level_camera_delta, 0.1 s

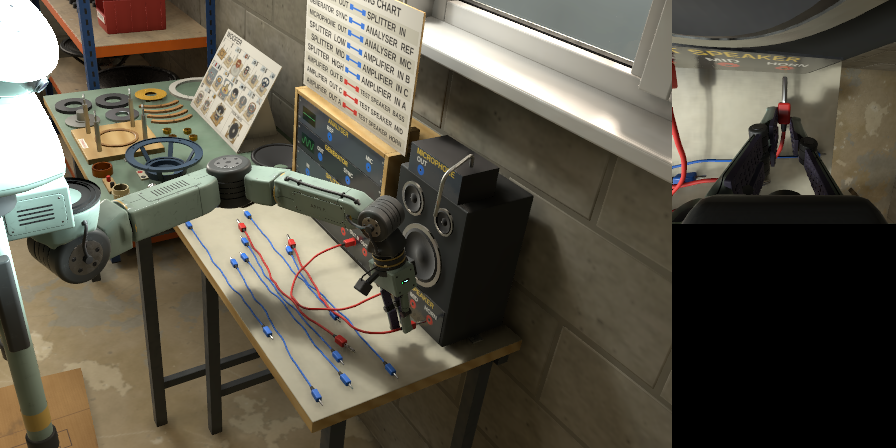R 197 896 1087, 27 96 -6, 50 -20 -84, 14. Base. Camera 954, 4 52 85, 100 -7 0

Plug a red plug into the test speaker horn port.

R502502501500500500486 B500500500
